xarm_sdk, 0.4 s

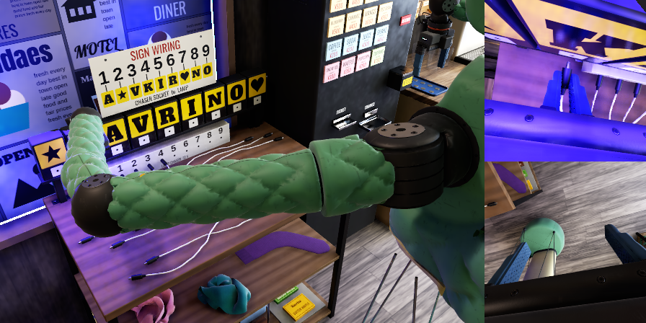R 507 -400 367, 0 0 -100, 0 -100 0, 110. L 926 632 144, 42 3 -91, 7 -100 0, 12. Base. Camera -305 800 928, 71 -42 -57, -53 -85 -2
right.set_servo_cartesian([506.9, -400.5, 366.7, 179.9, 0.1, 0.0])
right.set_gripper_position(850)
left.set_servo_cartesian([926.2, 632.2, 143.7, 179.8, -24.7, 4.0])
left.set_gripper_position(96)
base.move(0.0, 0.0, 0.0)

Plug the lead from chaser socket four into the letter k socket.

right.set_servo_cartesian([507.5, -400.4, 366.4, 179.9, 0.2, 0.0])
left.set_servo_cartesian([927.0, 630.5, 143.8, 179.8, -24.6, 4.0])
left.set_gripper_position(0)
